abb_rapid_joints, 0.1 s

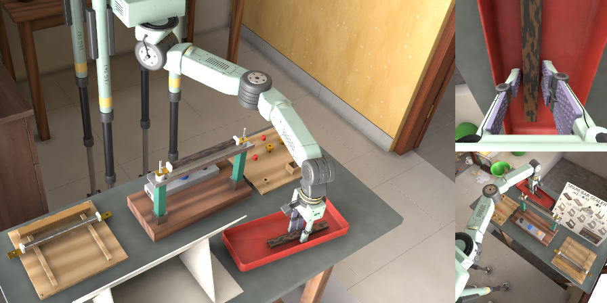R joints -32 90 90 46 90 90 83, 908 104 18, 0 0 -100, -99 12 0, 32. Torso joints 618. Base. Camera 1525 -690 1166, -58 46 -67, 55 83 10
MoveAbsJ [-31.6,89.6,90.1,46.0,90.4,89.8,82.7], vmax, fine, tool0;
g_MoveTo 32.4;
Set_torso [618.2];
Set_base [0.0,0.0,0.0];

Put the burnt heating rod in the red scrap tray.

MoveAbsJ [-31.6,90.7,89.7,46.0,90.0,90.8,82.7], vmax, fine, tool0;
Set_base [-0.1,0.1,0.0];
